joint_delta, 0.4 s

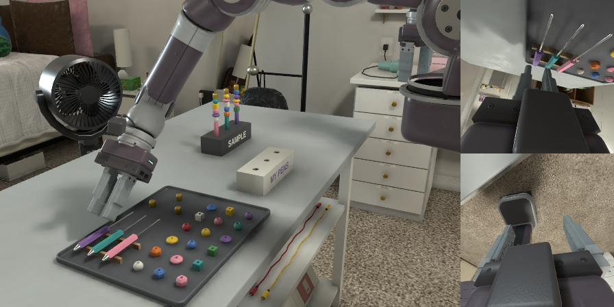R joints 18 7 21 128 0 24 -18, 313 -270 997, 0 0 -100, 0 -100 0, 94. L joints 21 70 13 62 -63 48 -41, 491 514 844, -14 66 -74, -95 -31 -9, 23. Torso joints 750. Base. Camera -163 826 1206, 68 -65 -35, -69 -72 -1

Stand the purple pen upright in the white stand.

R500500500500500500501500 L503513497489497497495496 B500500500
